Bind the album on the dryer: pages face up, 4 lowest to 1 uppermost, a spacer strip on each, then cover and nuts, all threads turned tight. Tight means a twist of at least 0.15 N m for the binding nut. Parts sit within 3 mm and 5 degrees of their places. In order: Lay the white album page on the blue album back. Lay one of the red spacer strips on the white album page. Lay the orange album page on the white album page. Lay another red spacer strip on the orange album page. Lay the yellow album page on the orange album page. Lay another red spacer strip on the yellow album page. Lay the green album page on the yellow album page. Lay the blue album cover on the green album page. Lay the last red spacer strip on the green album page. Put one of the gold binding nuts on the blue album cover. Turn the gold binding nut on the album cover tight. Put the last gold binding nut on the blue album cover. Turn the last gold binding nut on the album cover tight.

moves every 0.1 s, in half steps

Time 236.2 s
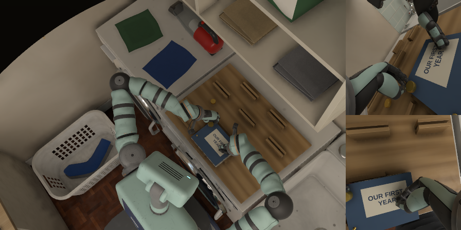C566 R500891372426562527558579478000t513532603i518541605m504536603e546819297 L490890403501600501402501478000t505460599i519451605m506454604e402828423

Li498514495m499509496
Lt509492497i498513495m499507496
Lt508502501i500504498m499500499
Lt506516504i500493500m499489501
Lt505522505i501488500m500485502
Lt506525505i500488500m500488501
Lt509525505i500493500
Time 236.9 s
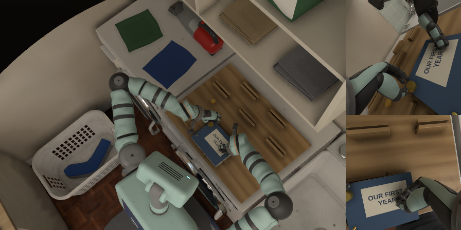C566 R500891372426562527558579478000t513533603i518541605m504536603e546819297 L490889402501600501402501478019t506472602i520441606m506440606e402828423

Lt511521503
Lt505506501
Lt500497500i500501500
Lt497493500
L501500494498492501500
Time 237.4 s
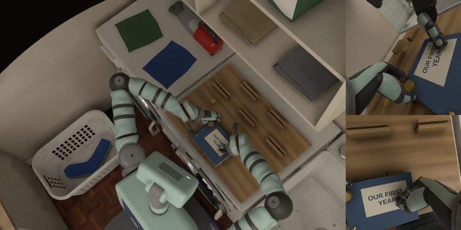C566 R500891372426562527558579478000t513533603i518541605m504536603e546819297 L490890402501600501402501478035t514486605i520439605m506439605e402828423

L501502492498474501500
L501504492498452501500
L502502493500432503500
L501502494501422502500
L503502495502424499500t501499500
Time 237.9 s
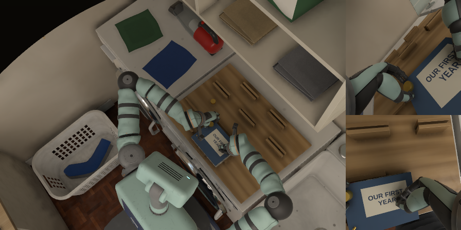C566 R500891372426562527558579478000t513533603i518541605m504536603e546819297 L490890401500600499424499435032t512483605i520439605m506438605e413828424

L502502496502438499500
L502502496501464502500
L501502494501484502500t501494500i500505500m500505500
hold
Lt500494500i500506500m500505500
